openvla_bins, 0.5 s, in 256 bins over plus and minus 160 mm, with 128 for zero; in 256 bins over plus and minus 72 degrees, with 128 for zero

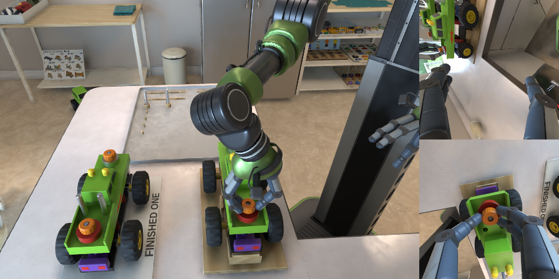R 82 131 607, -3 78 63, -100 -5 1, 23, tips 0 -20 146, 12 20 147, -12 20 146. L 428 29 707, -65 71 28, 68 39 62, 126, tips 0 75 145, 12 -74 147, -12 -74 147. Base. Camera 1567, 0 -78 -63

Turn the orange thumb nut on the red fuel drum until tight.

128 129 128 129 175 166 39 128 128 128 128 127 128 128 128 128 128 128 128 128 128 128 255 128 128 128 128 128 128 128 128 128 128 128 128
